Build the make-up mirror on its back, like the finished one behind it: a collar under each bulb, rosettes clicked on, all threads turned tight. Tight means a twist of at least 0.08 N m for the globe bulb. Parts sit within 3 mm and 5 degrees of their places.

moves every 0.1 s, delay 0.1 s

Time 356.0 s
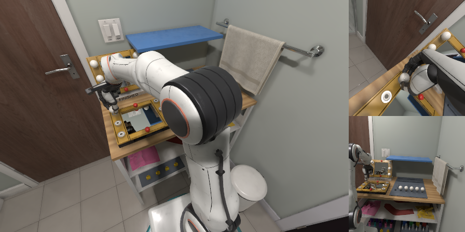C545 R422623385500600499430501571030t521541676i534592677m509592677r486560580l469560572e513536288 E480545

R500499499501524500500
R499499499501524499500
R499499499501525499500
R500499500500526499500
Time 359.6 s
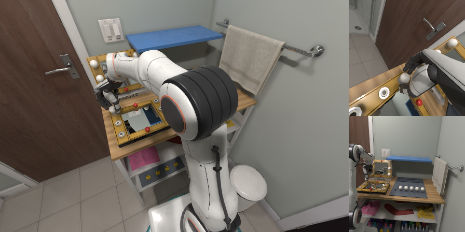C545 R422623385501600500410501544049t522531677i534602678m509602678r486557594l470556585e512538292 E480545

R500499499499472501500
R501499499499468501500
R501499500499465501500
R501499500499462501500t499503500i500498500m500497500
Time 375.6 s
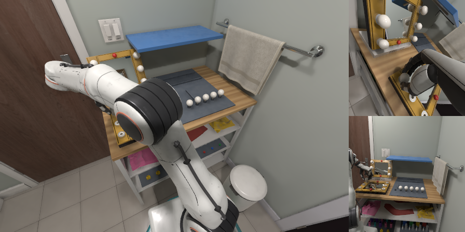C545 R422624384500600500564500577029t520540676i534591678m509590678r485561579l469560572e489548296 E480545

R501498501500506500500t506521494m499490496
hold
hold
Rt503511498i499495499m500495498
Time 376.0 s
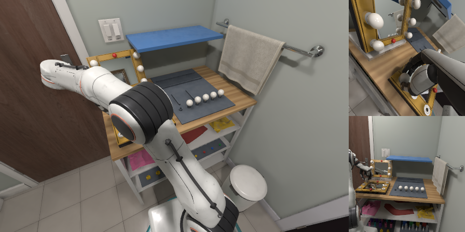C545 R422624384500600500568500573030t520540676i534591678m508590678r485561579l469560572e487549297 E480545

R502498500500500500500t499500500i501500500m501500500
Rt500499500i500501500m500501500
R501499500500499500500t500499500i500502500m500502500
R501499500500491500500t500499500i499502500m500503500
R501499500500482500500t500501500i499500500m501500500
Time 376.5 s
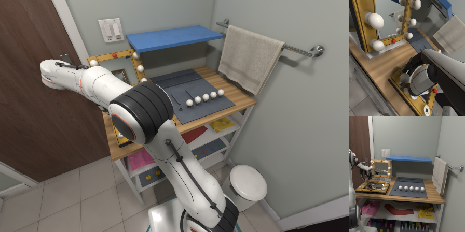C545 R422624385500600500563500577035t519537677i534593678m509593678r485561579l469560572e489548296 E480545

R502498500500473500500t500496500i500504500m500506500r500499502l500499502
R501498499500468500500t502501500i500498500m500497500r501496515l501496513
R501498498500470501500i500496500m500495500
R501498498500476502500t502502500i500496500m500495500
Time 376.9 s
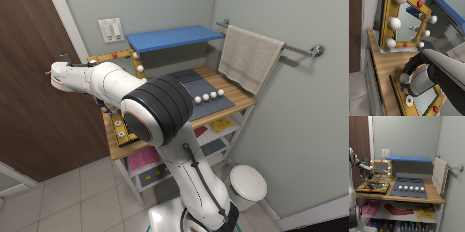C545 R422624385501600499525500597034t521536677i534592678m509592678r486557592l469555583e499541290 E480545

R501498499501488502500t501501500i500501500m500499500
R501499499501498501500t500510498i499497499m500497499r500500498l501500499
R501499499500509500500t500518496i499492498m499493497r500500496l501501496
R501498500500518500500t501523494i499489497m499490496r500500496
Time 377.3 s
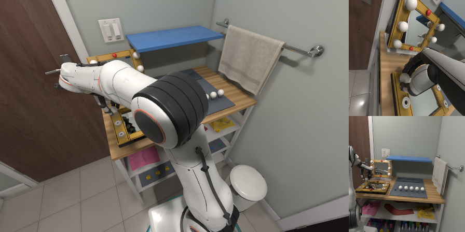C545 R422624385500600500517500599032t522538676i533592678m509590678r486557593l470556584e502539289 E480545

R501498500500527500500r500500496l501501496
R502498500500532500500t504522494i498489497m500489496r499500496l501501497
R502498500500530500500t506522494r499500496l501501497
R501498500500524499500t508522495r500501496l500501497
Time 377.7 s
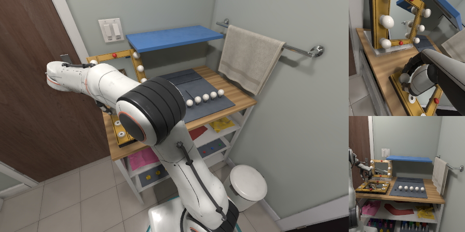C545 R422624385499600500559500581028t514540676i534588677m509590678r486557587l470557578e491546294 E480545

R501498499500514499500t511522495i498492498r500501496l500500497
Rt514522495r500501496l500501497
hold
Rt515522494i498491497m499487495r500501497l500501497
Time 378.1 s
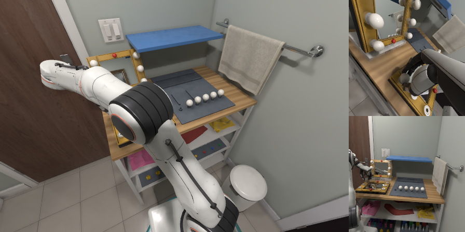C545 R422624384500600501567500574027t513541676i534589678m509590678r486558582l469558575e487549296 E480545

Rt512516496i498493498m499491496
Rt504505499i499498499m500497499r500500501l500500501
Rt500499500i500501500m500501500
Rt500499500i500501500m500501500
Rt500499500i500502500m500502500
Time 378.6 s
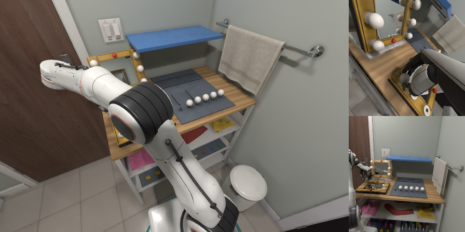C545 R422624385500600500568500574031t513539676i534590678m509592678r486558582l469559575e487549297 E480545

Rt500498500i500502500m500502500
Rt501495500i500506500m500506500r500499502l501499501
Rt505493500i500508500m500507499r500499506l501497504
Rt506496500l500499503
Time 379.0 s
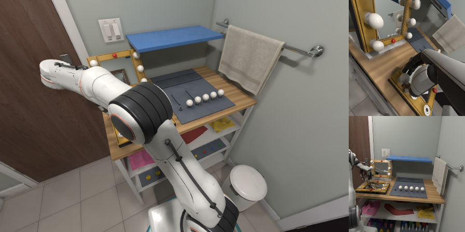C545 R422624385500600500568500573042t515534676i534596678m509598678r486557585l470557577e487549297 E480545

Rt505499501r500500506l500499502
R501497500t503500500i499502500r499501505l500500502
R502487500t502500500r500500503l500500502
R503477500r500500503l500500502
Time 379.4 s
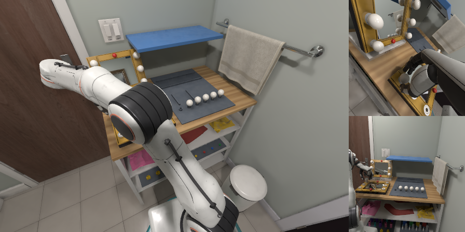C545 R422623385500600500568500573046t520533676i534600678m509600677r486558592l469556580e487549297 E480545

R506473500498495501500l501500502
R511477502496488501500l501500502
R520479505496484501500l500500502
R527482508495483502500l500500502
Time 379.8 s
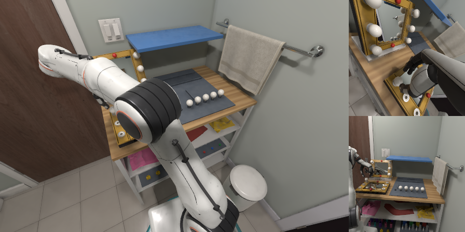C545 R427612386500600496556504583047t521532676i533601678m509600677r486557594l470556582e494544294 E480545

R533485511495482502500
R537488513496482501500l501499501
R541490513497482501500l501499501
R542492513497482501500
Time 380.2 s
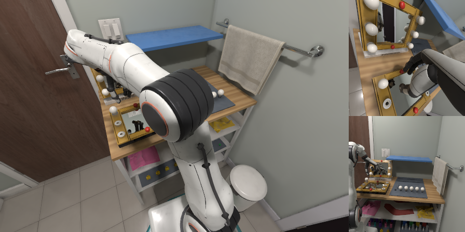C545 R440607390500599489534510593047t521532676i533601678m509600677r486557594l470556584e504539291 E480545

R544494513498481501500
R544495512499481501500
R545496510499482501500
R546498509500482501500
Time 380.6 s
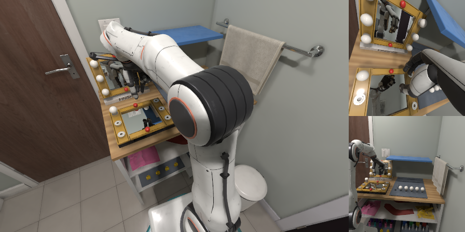C545 R461605396503599485502515599047t521532676i533601678m509600677r486557594l470555584e518535285 E480545

R544499508501483501500
R543500507502484501500
R541501506502485501500
R539502505502485500500
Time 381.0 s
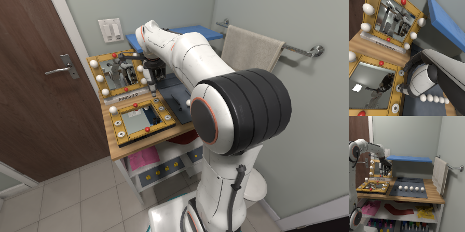C545 R480606400505599488476513596047t521532676i533601678m509600677r486557594l470555584e525533280 E480545

R537503504503486500500
R536504503503487501500
R534504502504487501500
R533504502504487500500
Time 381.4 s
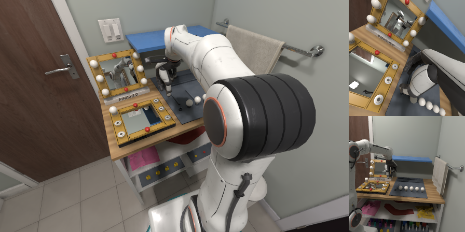C545 R495608402506600494456508590047t521532676i533601678m509600677r486557594l470555584e528532277 E480545

R532505501504488500500
R531506502504489500500
R531508501504489500500
R529508500505488501500
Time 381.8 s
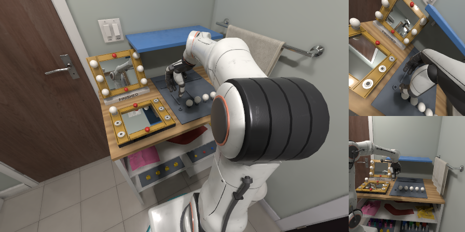C545 R507610403506600501442503582047t521532676i533601678m509600677r486557594l470555584e529532276 E480545

R528509500505488501500
R526510500505489500500
R523512500505490501500
R519512500505490501500
